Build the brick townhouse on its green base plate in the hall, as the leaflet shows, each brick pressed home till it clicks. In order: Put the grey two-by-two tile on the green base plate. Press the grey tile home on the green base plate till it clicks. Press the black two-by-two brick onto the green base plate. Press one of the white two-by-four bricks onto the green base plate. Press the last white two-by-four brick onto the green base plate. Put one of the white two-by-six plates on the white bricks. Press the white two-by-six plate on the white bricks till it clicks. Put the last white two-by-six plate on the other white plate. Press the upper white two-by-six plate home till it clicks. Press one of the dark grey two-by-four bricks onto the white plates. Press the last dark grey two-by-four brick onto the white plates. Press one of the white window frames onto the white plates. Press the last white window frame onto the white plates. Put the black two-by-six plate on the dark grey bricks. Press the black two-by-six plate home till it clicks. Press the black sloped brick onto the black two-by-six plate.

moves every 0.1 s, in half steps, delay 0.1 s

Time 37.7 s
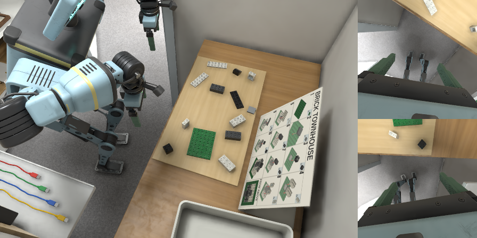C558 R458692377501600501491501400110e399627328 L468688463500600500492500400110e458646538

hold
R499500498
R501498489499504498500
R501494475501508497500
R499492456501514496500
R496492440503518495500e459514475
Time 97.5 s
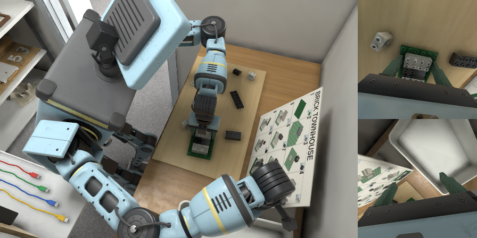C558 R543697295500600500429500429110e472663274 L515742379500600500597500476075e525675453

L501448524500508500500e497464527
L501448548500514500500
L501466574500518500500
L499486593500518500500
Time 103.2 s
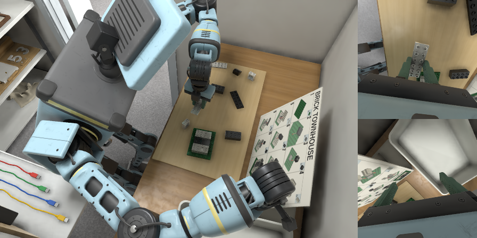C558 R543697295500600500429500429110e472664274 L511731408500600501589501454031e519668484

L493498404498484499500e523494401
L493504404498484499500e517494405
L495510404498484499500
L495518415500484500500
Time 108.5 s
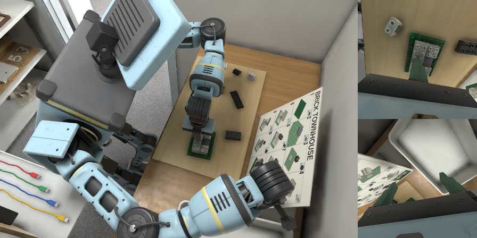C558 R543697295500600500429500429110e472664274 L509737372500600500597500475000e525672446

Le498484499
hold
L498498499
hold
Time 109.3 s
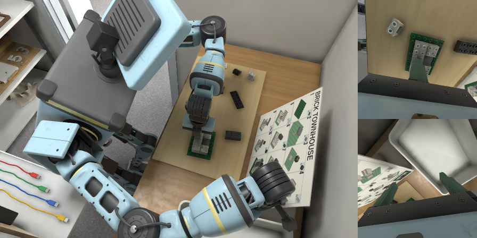C558 R543697295500600500429500429110e472664274 L510734374500600500597500475005e525669448

L529488601500500500540
L530496608500498500540
L529498610500498500540e475498611
L527500609502498501540e467500608
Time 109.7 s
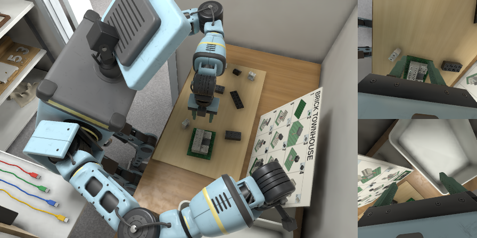C558 R543697295500600500429500429110e472664274 L514731391500600500597500476055e523668470

L527500609502500501533e459500606
L530500608500500500500
L530500608
L529500610502498501500
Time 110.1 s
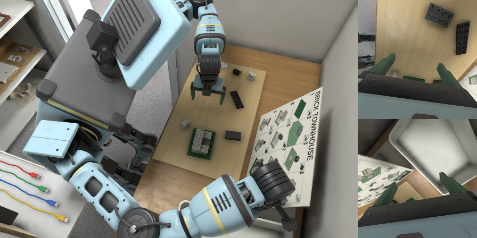C558 R543697295500600500429500429110e472663274 L521731417500600500597500477110e514669494

L529500610
L530500608
L530500608
L530498608501498498500e430508562
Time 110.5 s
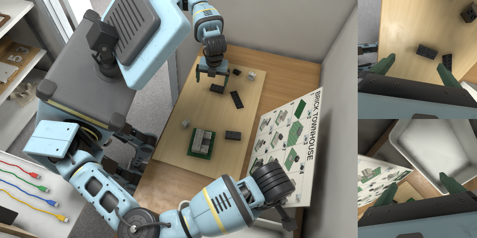C558 R543697295500600500429500429110e472664274 L527731441500600500597500477110e500672512

L530500608e432506552
L530502608
L527506605
L523512588500498500500
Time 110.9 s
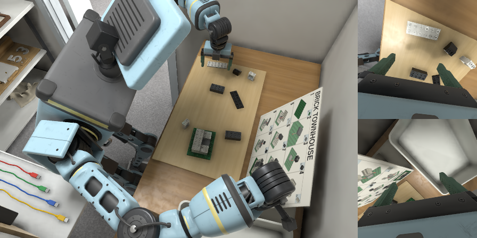C558 R543697295500600500429500429110e472663274 L532731462500600500598500478110e485674524

L518516566
L511512535
hold
L500500500
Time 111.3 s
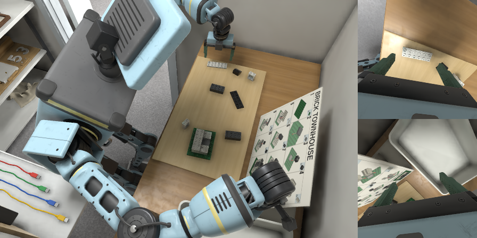C558 R543697295500600500429500429110e472663274 L537733479500600500598500479110e478676528

hold
hold
hold
L498530499
L498558499500498500500
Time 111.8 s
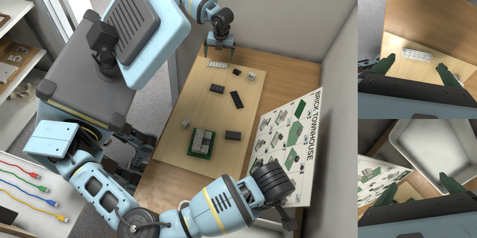C558 R543697295500600500429500429110e472663274 L537733479500600500598500479110e478676528

L498562499
L501546498
L500524500
L500508500
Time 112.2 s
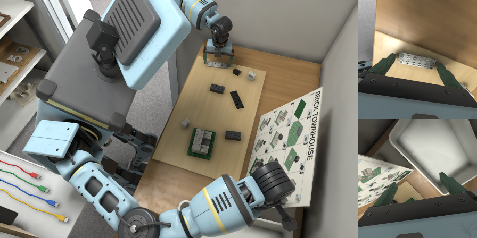C558 R543697295500600500429500429110e472663274 L537744479500600500598500480110e479678528

hold
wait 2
L500498500500500500460
L500498500500500500460
L500500500500500500460
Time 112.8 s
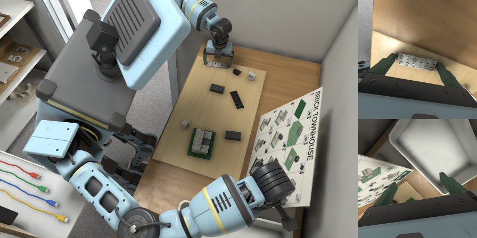C558 R543697295500600500429500429110e472663274 L537746479500600500598500480110e479678528

hold
hold
L500500500500500500460
L500500500500500500490
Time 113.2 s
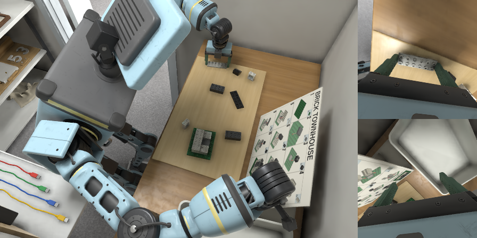C558 R543697295500600500429500429110e472663274 L537746479500600500598500480095e479678528

L500500500500500500490
L500496500500500500490
L500486500
L497462486500490500500
L492430457500472500500
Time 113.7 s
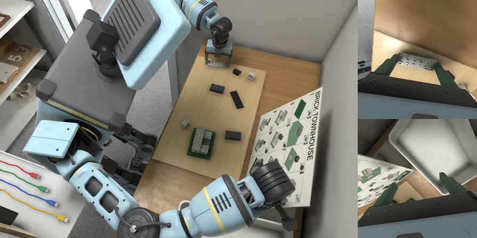C558 R543697295500600500429500429110e472663274 L537743479500600500598500481095e479678528

Re499500502 L486426425502460501500e539476480
L482450394502456501500e561474465
L478478378499454502500e575478451
L475496374499454502500e577484442
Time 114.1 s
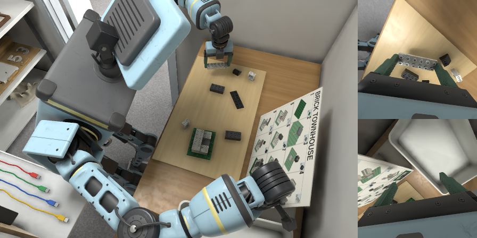C558 R543697295500600500429500429110e472663274 L534731464501600501600499505095e486674523

L475500374500454500500e581484432
L475500374498454499500e579484421
L477500375498454499500
L477500375500454500500
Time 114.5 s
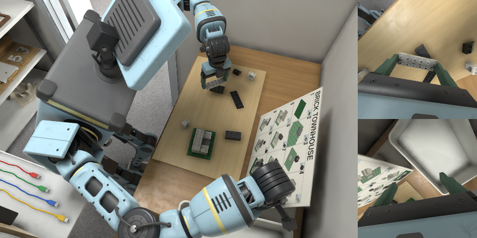C558 R543697295500600500429500429110e472664274 L529731434500600501591500542095e503670509

L477502375500454500500
L477500375498454499500e557486387
L477500375498454499500
L477500375498454499500
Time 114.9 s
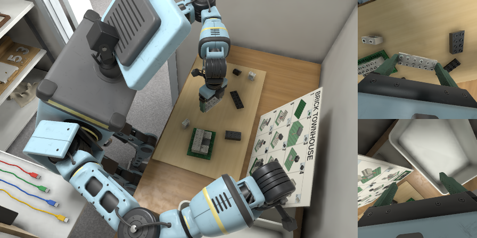C558 R543697295500600500429500429110e472664274 L524731407500600501572499570095e518668486

L477504375498454499500
L477506375500454500500e518498375
L478514388500454500500e508500384
L482522410498454499500
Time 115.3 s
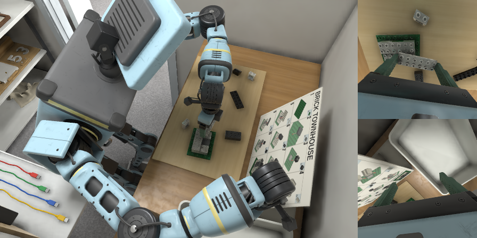C558 R543697295500600500429500429110e472664274 L519732380499600501544499590095e524667459

L489522443498464499500
L495512476498482499500
L500502496
hold
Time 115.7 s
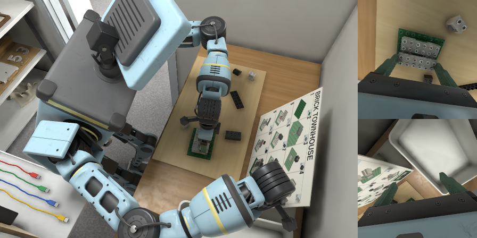C558 R543697295500600500429500429110e472664274 L517735370500600500525500597095e524669445

hold
hold
L500508500
L498514499
L498514499
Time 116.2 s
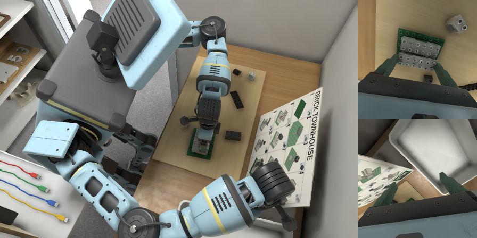C558 R543697295500600500429500429110e472664274 L517736370500600500525500597095e524669445

L498510499
L500508500
L500506500
hold
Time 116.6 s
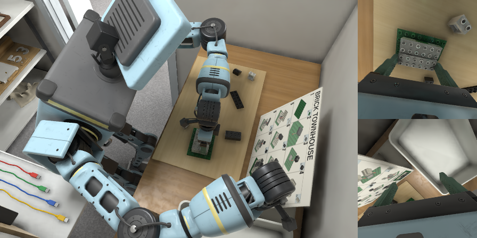C558 R543697295500600500429500429110e472664274 L517738370500600500525500597095e524671445

hold
hold
hold
hold
L499504502
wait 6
L500500500
hold
hold
hold
L500500500500500500511
hold
hold
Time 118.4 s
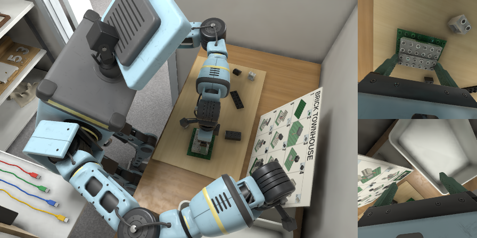C558 R543697295500600500429500429110e472664274 L517738370500600500525500597095e524671445

hold
L500496500
L500484500
L499478502
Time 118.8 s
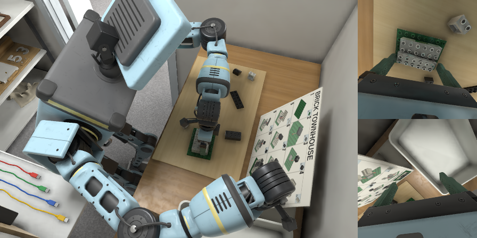C558 R543697295500600500429500429110e472664274 L517738370500600500525500597106e524671445

hold
hold
L500500500
hold
hold
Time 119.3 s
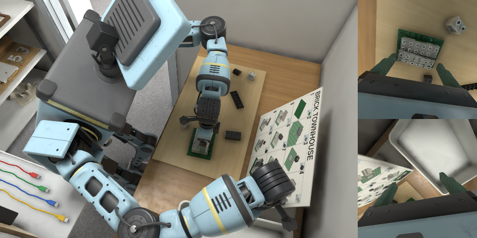C558 R543697295500600500429500429110e472664274 L517735370500600500525500597106e524669446

L501500498502506512504
L502500496504512521500
L502500494504514526500
L502500494505514524500
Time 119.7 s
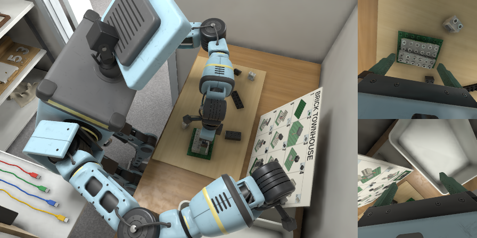C558 R543697295500600500429500429110e472664274 L517735370490599502530501595110e524671445

L499510497505510515500
L496518500
L497514501500500500500
hold
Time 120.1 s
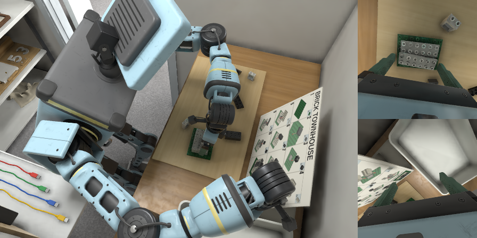C558 R543697295500600500429500429110e472664274 L517737369481598505536502593110e524674442

hold
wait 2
L500500500500500500460
L500500500500500500460
L500500500500500500460
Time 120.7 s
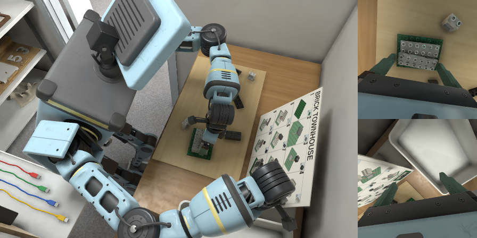C558 R543697295500600500429500429110e472664274 L517737369481598505535502594100e524675443

L500500500500500500460
L500500500500500500490
L500500500500500500490
L500496500500500500490
L500488500
L502486501498496495500
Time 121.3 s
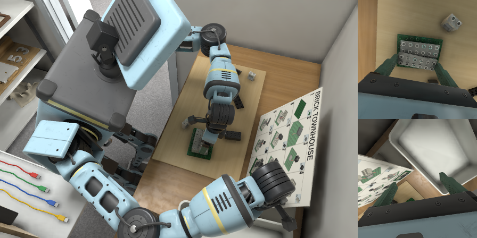C558 R543697295500600500429500429110e472664274 L517737369481598505535502594095e524675443

L502492501495490485500
L503496503495488476500
L503498503496486474500
L502498501497488481500
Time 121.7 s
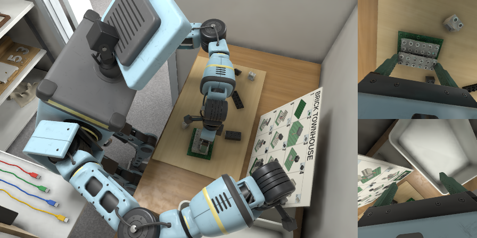C558 R543697295500600500429500429110e472664274 L517735370493600501529501596095e524671445

hold
hold
hold
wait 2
L500508500
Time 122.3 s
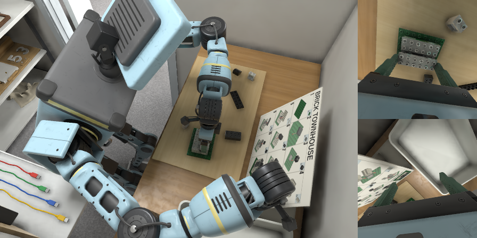C558 R543697295500600500429500429110e472664274 L517735370499600500525500597095e524670445

L499516502
L499516502
L500510500
L500506500
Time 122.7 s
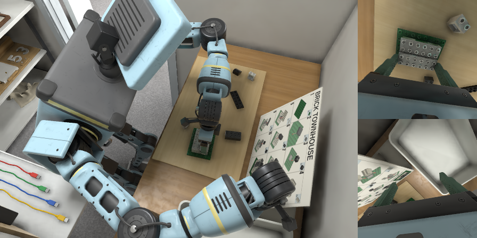C558 R543697295500600500429500429110e472664274 L517737370499600500525500597095e524671445

L500506500
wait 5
L500502500
L500500500
L499498502
L497498501
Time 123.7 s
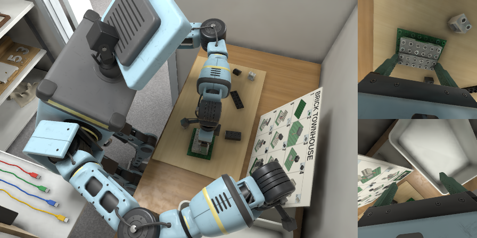C558 R543697295500600500429500429110e472664274 L517738370499600500525500597095e524671445

hold
hold
L501502498
L500504500
L500504500
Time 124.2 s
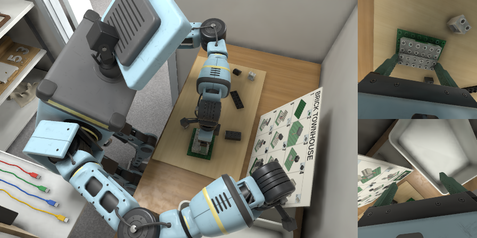C558 R543697295500600500429500429110e472664274 L517738370499600500525500597095e524671445

hold
hold
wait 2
L500502500500500500511
hold
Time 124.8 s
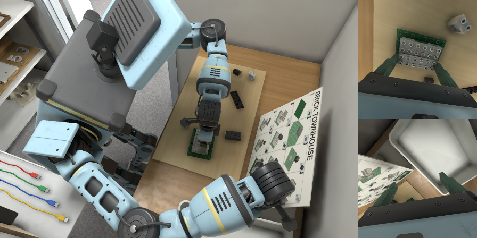C558 R543697295500600500429500429110e472664274 L517738370499600500525500597095e524671445

hold
hold
L500494500
L500482500
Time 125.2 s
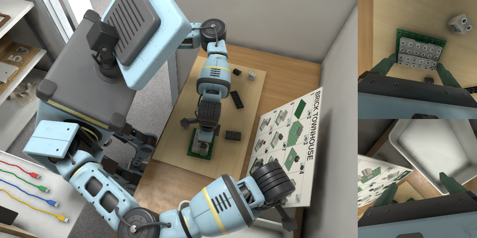C558 R543697295500600500429500429110e472664274 L517738370499600500525500597106e524672445

L500478500
hold
hold
L500500500
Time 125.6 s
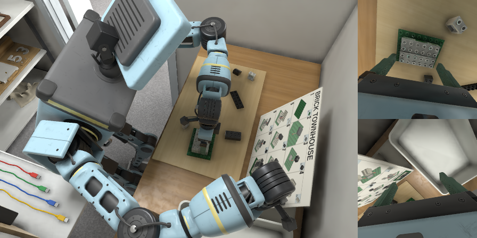C558 R543697295500600500429500429110e472664274 L517735370499600500525500597106e524670445

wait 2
L500500500500500500460
L502500501500500500460
L502500501500500500460
L500500500500500500460
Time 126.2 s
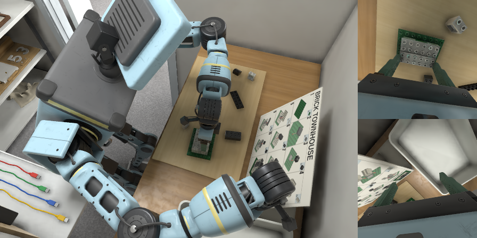C558 R543697295500600500429500429110e472664274 L517735370499600500525500597078e524670445

L500500500500500500460
L500500500500500500460
L500500500500500500460
L500500500500500500473
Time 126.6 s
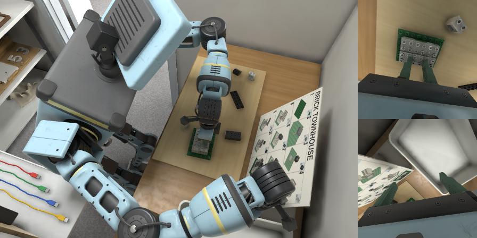C558 R543697295500600500429500429110e472664274 L517735370499600500525500597027e524670445

hold
hold
L500502500
L500508500
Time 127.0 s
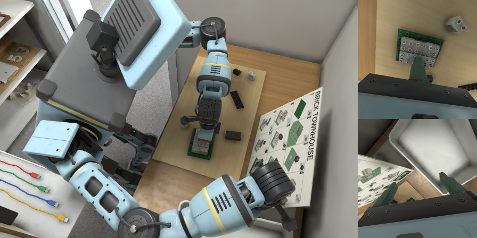C558 R543697295500600500429500429110e472664274 L517735370499600500525500597000e524670445

L500512500
L500512500
L500514500
L500518500
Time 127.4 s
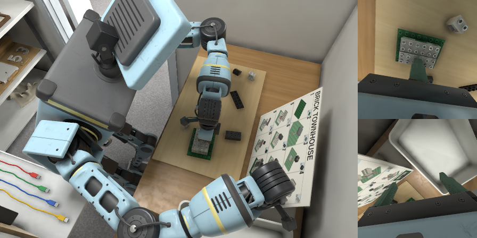C558 R543697295500600500429500429110e472664274 L517736370499600500525500597000e524671445

L500522500500500500500
L500526500
L500528500
L500530500e500506496
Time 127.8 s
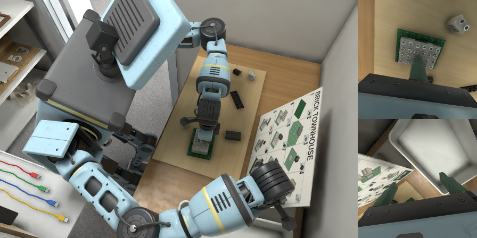C558 R543697295500600500429500429110e472664274 L517737370500600500525500597000e524671445

L500532500e500506496
Le501512498
L500520500
L500498500
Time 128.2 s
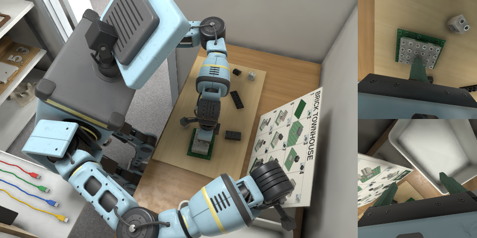C558 R543697295500600500429500429110e472663274 L517737370500600500525500597000e524670445

L500486500
L500484500
hold
hold
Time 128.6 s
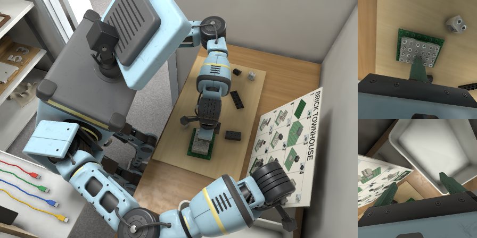C558 R543697295500600500429500429110e472664274 L517735370499600500525500597000e524669445

hold
L520488504500498500540
L541476511500494500540
L564478518500494500540
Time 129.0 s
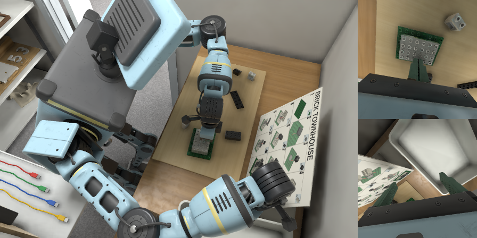C558 R543697295500600500429500429110e472663274 L520733371500600500524500597009e524669446

L578490522500494500530
L583496524500494500500
L581498524500494500500
L569508521501494498500
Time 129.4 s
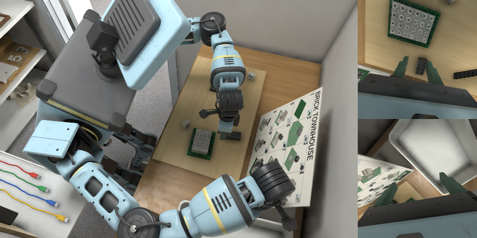C558 R543697295500600500429500429110e472663274 L536731376499600500520500598046e524668450

L552518516501494498500
L527516507
hold
L500500500
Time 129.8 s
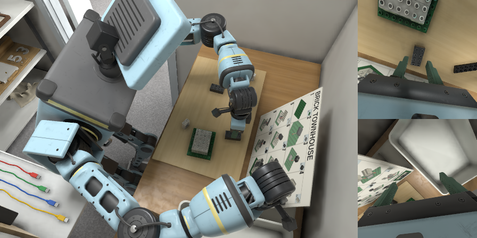C558 R543697295500600500429500429110e472663274 L545734378499600501516500599046e525670452

hold
hold
hold
L502524501
L504546502500498500500
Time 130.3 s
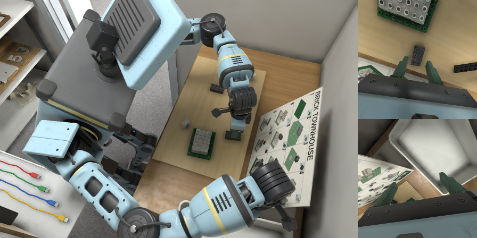C558 R543697295500600500429500429110e472663274 L545733379500600501516500599046e525670452

L502552501
L500542500
L500524500
hold
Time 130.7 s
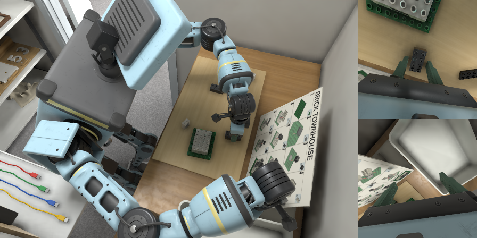C558 R543697295500600500429500429110e472663274 L545743379500600501516499599046e525675451

hold
L500500500
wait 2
L500500500500500500460
L500500500500500500460
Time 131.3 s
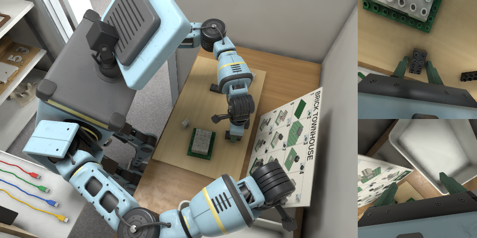C558 R543697295500600500429500429110e472663274 L545744379500600501516499599045e525676451

L500500500500500500462
hold
L500496500
L500486500
